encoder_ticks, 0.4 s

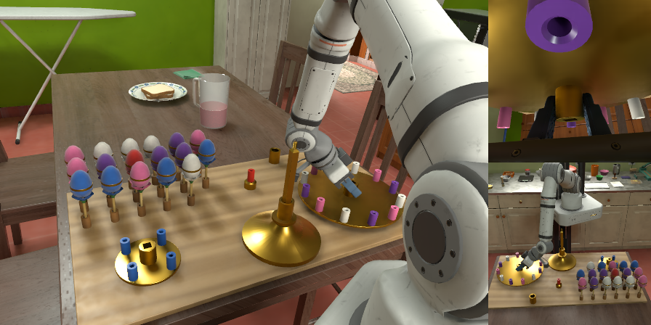R joints 43 59 101 -75 47 -28, 351 -481 46, -43 -56 -71, 79 -61 0, 32. Torso joints 542. Base. Camera 77 297 535, 55 -68 -49, -75 -66 7
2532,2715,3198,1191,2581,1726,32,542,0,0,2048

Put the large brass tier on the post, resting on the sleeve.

2524,2573,3254,1270,2612,1620,0,543,0,0,2048
